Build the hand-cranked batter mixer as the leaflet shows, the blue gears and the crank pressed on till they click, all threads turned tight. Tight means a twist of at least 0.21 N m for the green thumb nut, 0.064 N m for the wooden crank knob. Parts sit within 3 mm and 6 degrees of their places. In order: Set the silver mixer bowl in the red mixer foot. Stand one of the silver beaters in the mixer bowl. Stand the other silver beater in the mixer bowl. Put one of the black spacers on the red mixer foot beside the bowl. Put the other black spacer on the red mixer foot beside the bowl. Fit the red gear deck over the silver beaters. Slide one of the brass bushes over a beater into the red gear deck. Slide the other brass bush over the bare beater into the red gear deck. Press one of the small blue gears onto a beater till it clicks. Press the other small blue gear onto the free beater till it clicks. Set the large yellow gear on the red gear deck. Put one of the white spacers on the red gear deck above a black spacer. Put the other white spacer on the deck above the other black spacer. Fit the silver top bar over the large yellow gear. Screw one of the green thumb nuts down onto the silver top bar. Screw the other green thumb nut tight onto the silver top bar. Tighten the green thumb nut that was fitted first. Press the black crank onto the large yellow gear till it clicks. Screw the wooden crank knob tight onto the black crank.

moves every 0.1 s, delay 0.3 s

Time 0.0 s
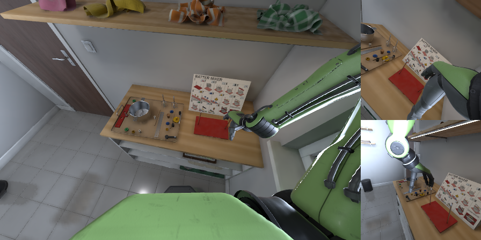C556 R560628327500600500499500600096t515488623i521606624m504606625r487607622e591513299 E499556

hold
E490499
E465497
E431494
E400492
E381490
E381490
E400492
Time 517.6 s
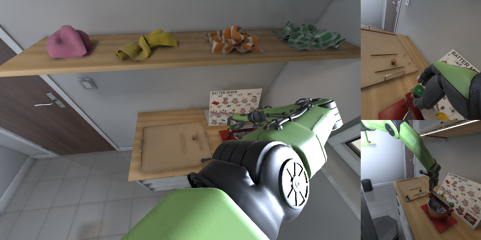C552 R590669367495600495430500571042t515518624i523576625m506575626r490540566e599568308 E459553

R499499499506486496500
R499499499506487497500
R500500499506489497500
R500500499505491497500
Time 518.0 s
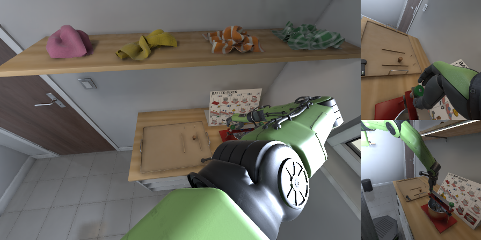C552 R590669367502600503417500555042t515518624i523576625m506575626r490540566e599567309 E459553

R500500498504492498500
R499499499502495499500
hold
hold
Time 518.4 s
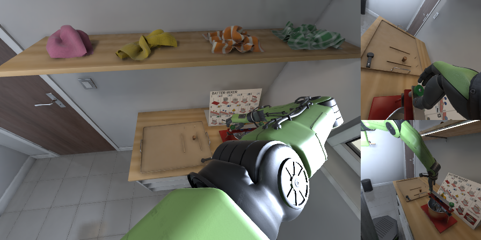C552 R590669367505599511409500542042t515518624i523576625m506575626r490540566e599567309 E459553

R500500499t500504500i500497500m500495500
Rt500505500i500496500m500494500
Ri500496500m500494500
Rt500504500i500496500m500494500
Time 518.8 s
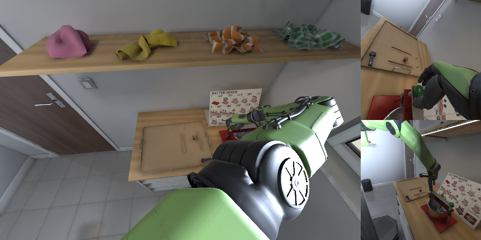C552 R590669367505599512408500539042t515519624i523576625m506575626r490540566e599567309 E459553

Rt500504500i500496500m500494500
Rt500504500i500496500m500494500
Rt500504500i500496500m500494499
Rt500499500i500496500m500499499
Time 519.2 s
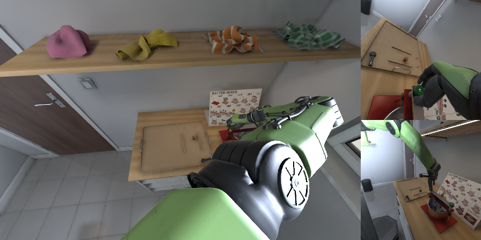C552 R590669367505599512408500539030t515524624i523570625m506567626r490540566e599567309 E459553

R500500500t500499500i500496500
Ri500496500
Rt501509498i500497499m500495498
Rt502523493i499491497m499488496r500500498
Rt503529490i498488495m499485494r500500497
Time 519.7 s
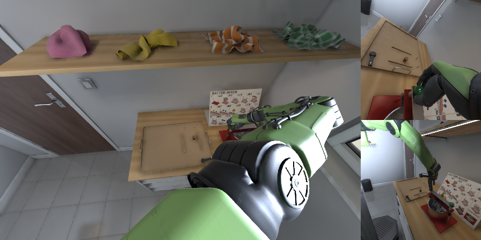C552 R590669367505599512408500539025t515524625i523565626m507565625r490540566e599567309 E459553

Ri498488496
Ri498488496r500500497
R500499500498504501500t503527490i498487496m499485494r500500497
R500499501496508502500t503528490
R500499501495511502500t503529489i498486495m500485493r500500497
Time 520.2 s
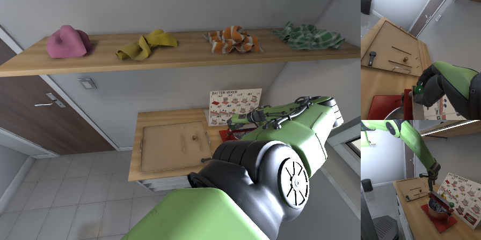C552 R590669367505599512408500539021t515528624i524564625m506564625r490540563e599567309 E459553

R500499502495512502500t504532487i498484494m500483492
R500499502495512503500t506536485i497483494m500482491r500501497
R500499502495512504500t507537484m499481491
R501500502495512504500r500501498
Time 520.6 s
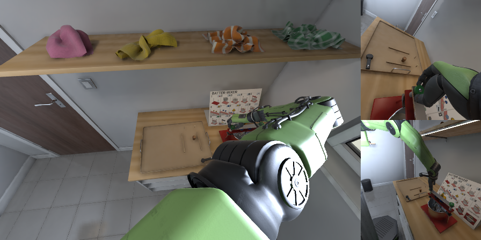C552 R590669367503600507412500547020t513528624i524563625m505563625r490540560e599567309 E459553

R501500502495513504500i497483493r500501499
R501500502495513504500
R501500502495512504500t512536484r499501499
R501500502496511504500
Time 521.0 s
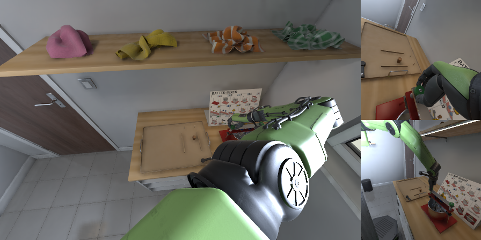C552 R590669367499600500421499561019t510529624i524563625m505563625r490542557e599568309 E459553

R501500502496510504500
R501499501497509504500t514536484
R501500501497507503500
R501500501498505502500
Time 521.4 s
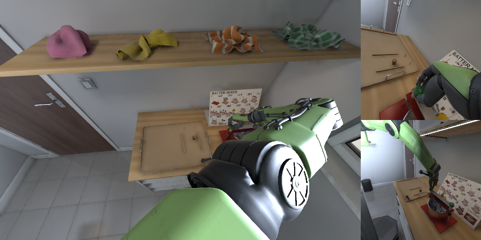C552 R590669367493600494432500573018t509529623i524562625m505563625r489543556e600568308 E459553

Rt516536484i496483493
hold
Rt517536484i496482493
hold
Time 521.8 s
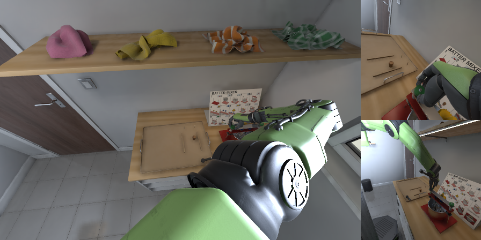C552 R590669367488599491439500579018t508530623i525562625m505563625r489543556e600569307 E459553

Rt518536483
Rt510519494i499491497m501490496
Rt499500500i500500499m500499500
R500500501500501500500t500499500i500501500m500501500
Rt500498500i499503500m499502500
R500500500t501497500i500504500m499504500
Rt503492500i500509500m500508500r500499502
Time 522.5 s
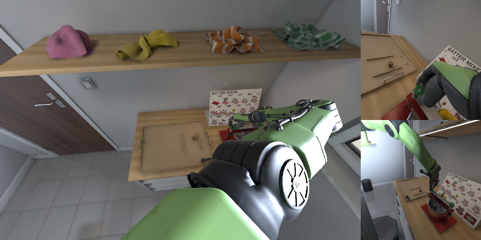C552 R590669367488599491439500579020t507528623i524563625m505564625r489543556e600569307 E459553

Rt505490500i500510500m501509500r500499505
Rt505493501i500507501m501507500r501499505
Rt504498501m501504500r501499506
Rt503500501r500499505
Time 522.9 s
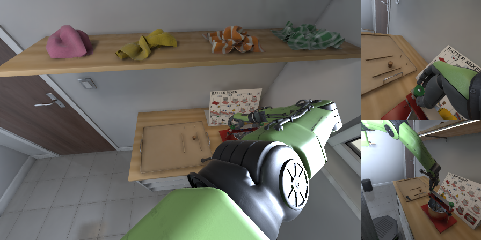C552 R590669367488599491440500580033t509522623i524570625m505570625r489542557e600569307 E459553

Rr500499504
Rr500499503
hold
Rr500500501
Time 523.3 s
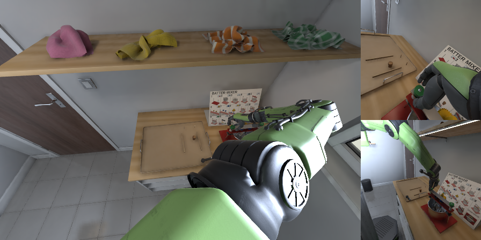C552 R590669367488599491440500580042t514518624i524575626m506575625r490541564e600569307 E459553

hold
R500497500500497500500
R500493500500493500500
R500489500500490500500
R499488500500490500500
R499489500500491500500
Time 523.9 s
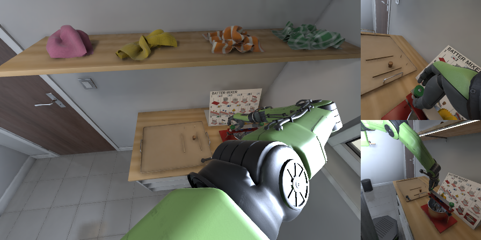C552 R590669367488599491439500579042t515518625i524575626m506575625r490540566e600569307 E459553

R499491500500492500500
R500494499500494500500
hold
R500499500
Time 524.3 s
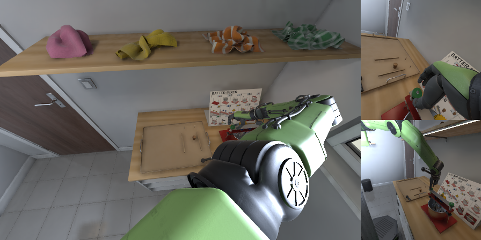C552 R590665367489599489429500570042t515518625i524575626m506575625r490540566e599566310 E459553

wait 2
Ri500502500m500499500
Rt500493501i498509501m500491497
Rt500482501i495520501m499477480
Rt501475499i495524499m500471461
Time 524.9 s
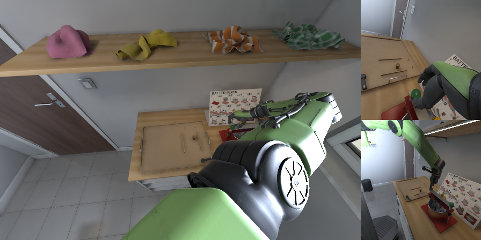C552 R590663367490599489425500566042t515518625i524575626m506575625r490540566e598565311 E459553

Rt501477497i494520496m501479456
Ri496511497m501492472
hold
Rm500500496
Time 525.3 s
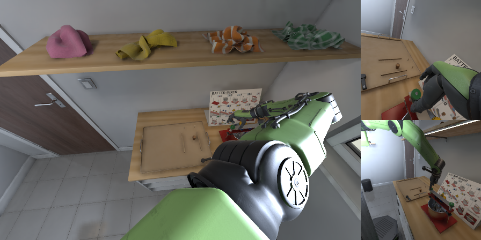C552 R590663367490599489425500566056t515502626i519595627m505552605r490540566e598565311 E459553

hold
hold
R508491503498500500500t500508502i500497501
R518482507497501499500t500518502i500489502
R530477511497504498500i499489501
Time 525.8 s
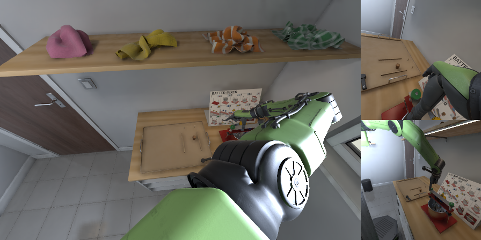C552 R590663367490599489425500566071t515488623i516606624m506544575r490540566e598565311 E459553

R539477511498508497500t499512500i499487500
R545479509500512496500t500510500i500489500
R547481507501514495500t499512500i500488500
R548482506502516495500t500511500i500488500
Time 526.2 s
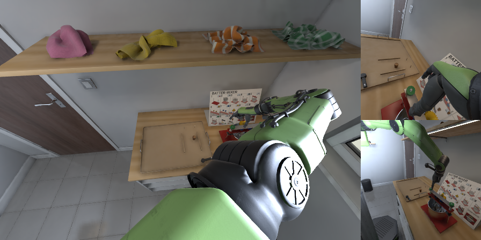C552 R597657370491599486427503568052t516503625i515596626m506544575r490540566e597564313 E459553

R547483505503516494500t500503500i500490500
R544485504504516495500t500502500i500495500
R540487502504515495500t500497500i500499500
R535489501504514496500t501507499i501492499m500500499r500500499
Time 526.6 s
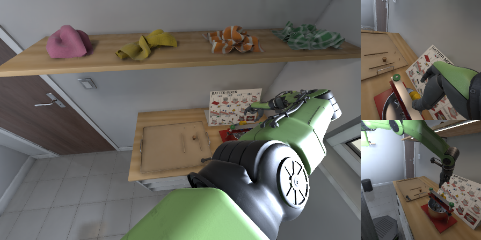C552 R616649373494599488441506580032t515516625i515581625m506544575r490540566e597564312 E459553

R529491500504513497500t500502500i500499500r500500499
R523493500504511498500t501509499i501492499m500500499
R518495499503509499500t500499500i500503500m500500501r500500501
R513496499502507499500m500500501r500500501
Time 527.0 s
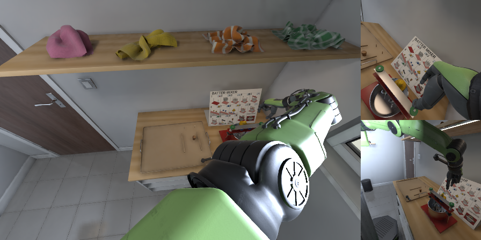C552 R633643374499600494460505591027t515517625i515575625m506544574r490540566e598566310 E459553

R509497499501505500500
R504498499i499502500
hold
hold
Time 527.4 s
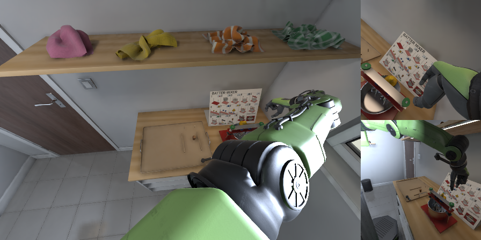C552 R641641374500600499473501596023t515520624i516573625m506543574r490540566e599568309 E459553

R500501500
R500505500e500505500
R500512500e500513500
R500520500e500521500
R500526500e500525499
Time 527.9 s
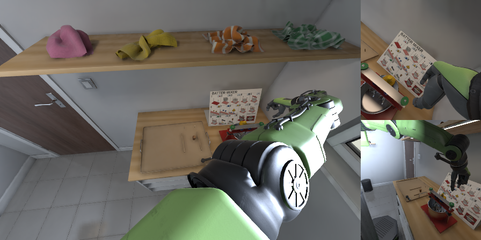C552 R642641374500600499475501597025t515519624i515575625m506543574r490540566e599568309 E459553

R500529500e500526498
R500529500e500526498
R500525500e500524499
R500518500e500523501
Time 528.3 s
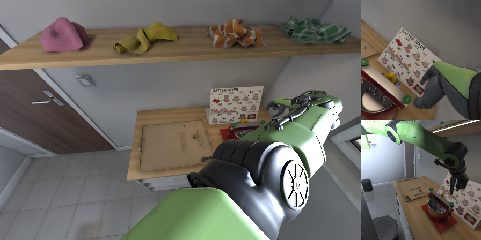C552 R642641374500600499475501597025t515519624i515575625m506543574r490540566e599568309 E459553

R501509501
hold
hold
R499499499e500497499
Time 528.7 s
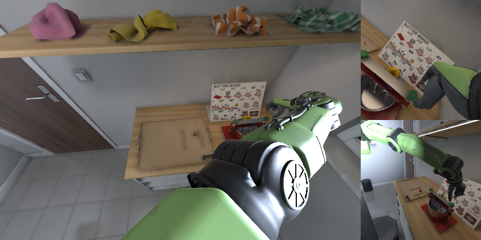C552 R642641374500600499475501597025t515519624i515575625m506543574r490540566e599569309 E459553

Re500497499
hold
hold
R500509500501504500500
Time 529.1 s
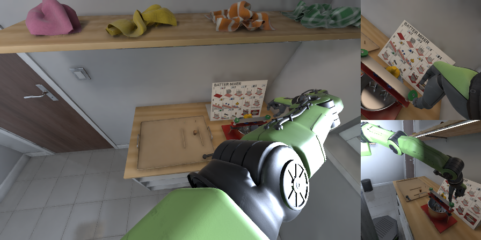C552 R642640374500600499475501597025t515519624i515575625m506543574r490540566e599568309 E459553

R500518499501507500500
R500521498501509500500
R500518499501509500500
R500513500500507500500
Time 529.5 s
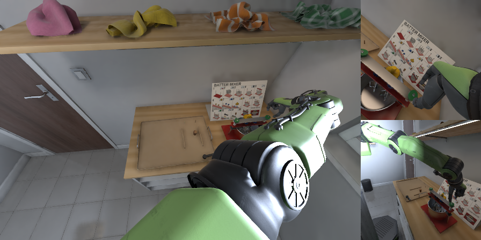C552 R642641374500600499476501597025t515519624i515575625m506543574r490540566e599569308 E459553

R499510500500506499500
hold
hold
hold
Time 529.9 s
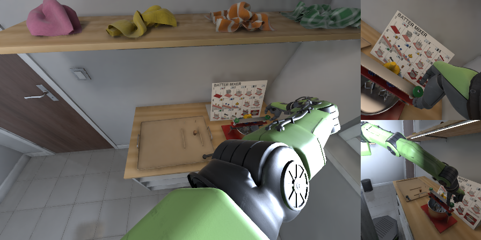C552 R642649374499600500488500599025t515519624i515575625m506543574r490540566e600571306 E459553

hold
Rt500505500i500497500
Ri500496500
Rt500505500
Rt500504500i500496500
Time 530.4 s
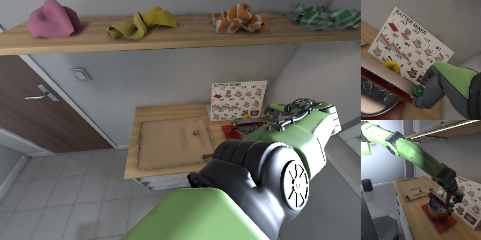C552 R642651374500600500491500600025t515519624i515575625m506543574r490540566e600571306 E459553

Rt500504500i500496500
Rt500499500
R500500500i500496500
hold
